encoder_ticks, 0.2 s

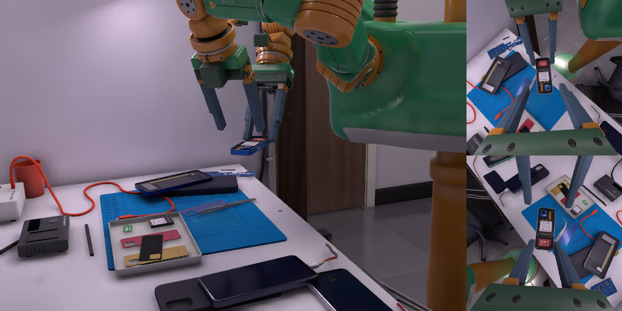R joints 138 -9 -113 103 147 -27 169, 233 176 894, -4 53 -85, 100 4 -3, 39. L joints 39 117 -25 116 142 -89 106, 231 257 933, 0 -45 -89, -100 -4 2, 62. Torso joints 669. Camera -177 1004 1106, 48 -84 -26, -88 -48 -5
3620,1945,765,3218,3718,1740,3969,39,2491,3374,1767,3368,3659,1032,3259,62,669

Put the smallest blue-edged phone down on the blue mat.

3620,1945,765,3218,3718,1741,3969,29,2495,3374,1753,3375,3653,1042,3256,62,669
